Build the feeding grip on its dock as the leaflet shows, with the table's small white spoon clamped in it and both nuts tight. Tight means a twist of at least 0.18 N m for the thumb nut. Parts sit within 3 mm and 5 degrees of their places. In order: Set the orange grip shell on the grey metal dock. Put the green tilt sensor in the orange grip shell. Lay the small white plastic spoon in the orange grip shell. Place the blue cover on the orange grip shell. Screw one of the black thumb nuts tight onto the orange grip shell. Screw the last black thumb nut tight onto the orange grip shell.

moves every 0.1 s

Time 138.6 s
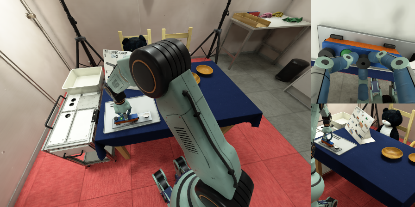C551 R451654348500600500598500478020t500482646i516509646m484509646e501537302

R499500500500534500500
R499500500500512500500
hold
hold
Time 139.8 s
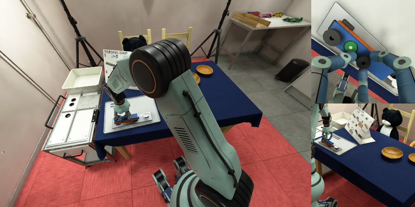C551 R451654348500600501585499553028t500478646i519511647m480511646e501537302

R500500500500441500500t500499500
R500500500500441500500t500499500
R500500500500441500500t500499500
R501500500500442500500
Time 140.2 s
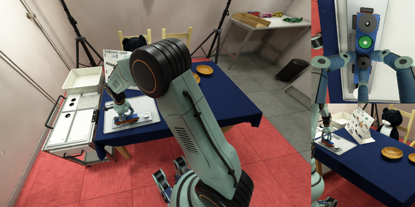C551 R451654348500600500511500599030t500477646i520512647m480512647e501536302

R501500500500441500500
R500500500501441500500
R500500501501441500500
R500500501500441499500
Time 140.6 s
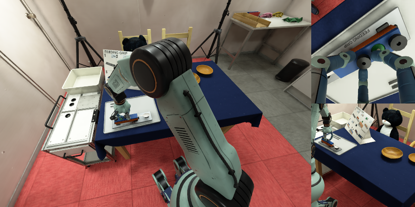C551 R451654348500600501429499570031t500477646i520512647m480512647e501536302

R500500500500441499500
R500500500500441500500
R500500500500441500500
R500500501501441500500
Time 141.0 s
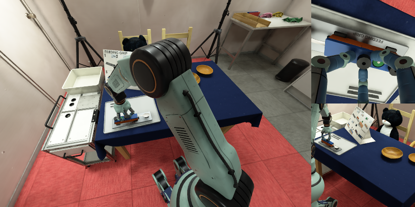C551 R451654348500600500401500488031t500477646i520512647m480512647e501537302

R500500500501441500500
R500500500500441500500
R499500500500441500500
R499500500501440500500
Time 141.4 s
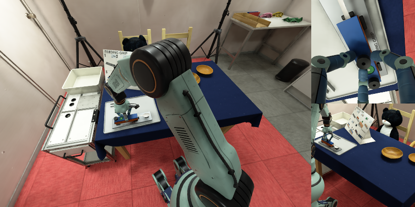C551 R451654348500600500447500415031t500477646i520512647m480512647e501537302

R500500500501440500500
R500500500500441500500
R500500500500442500500
R500500500501446500500
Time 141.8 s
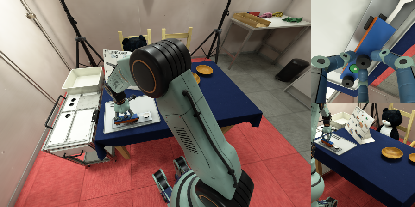C551 R451654348500600500534500406031t500477646i520512647m480512647e501537302

R500500500501466500500
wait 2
R500500500500500500500
hold
Rt500504500i496497500m504498500
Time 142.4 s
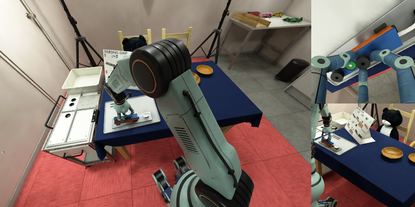C551 R451654348500600500561500421031t500477646i520512647m480512647e501537302

R500499500500501500500
R499498500500502500500t500504500i496497500m504498500
R499499500500503500500t500504500i495497500m501500500
R500500500500508500500t500502500i499500500
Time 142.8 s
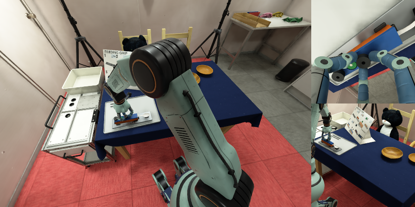C551 R451654348500600501559500419024t500481647i517510647m483511647e501536302

R500500500500528500500t500503498i494497497m506496497
R500500500500548500500t500507497i489494494m511492495
R500500500499557500500t500507496i488495493m511492494
R500500500499559500500t500508496i487495493m511492494
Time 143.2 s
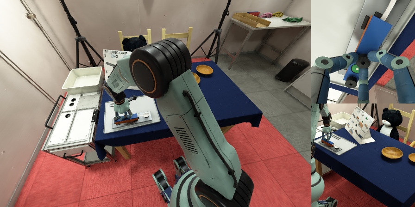C551 R451654348500600500501500400021t500482646i517508646m484510646e501537302

R501500500500559500500t500509496i486495493m512492494
R501500500500560500500i485495493m512491493
R500500500500559500500t500509496
R500500500499560500500
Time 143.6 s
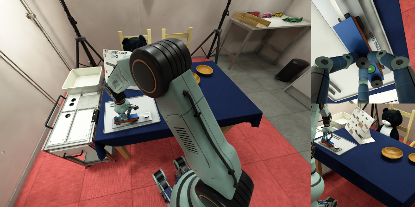C551 R451654348500600501422501437020t500482646i516508646m484510646e501536302

R500500500499559500500
R500500500500559500500
R500500499500559500500
R500500499500560501500
